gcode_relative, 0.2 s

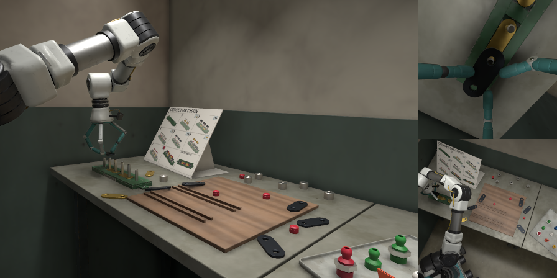R 611 -268 53, 7 -5 -100, -63 77 -8, 37, tips 0 -27 167, 21 13 166, -20 13 167. Base. Camera -527 -595 285, 99 -7 -13, -6 -100 2

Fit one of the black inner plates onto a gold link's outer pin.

G91 G1 X0.7 Y0.5 Z-0.7 A0.0 B0.0 C0.0 S22.6
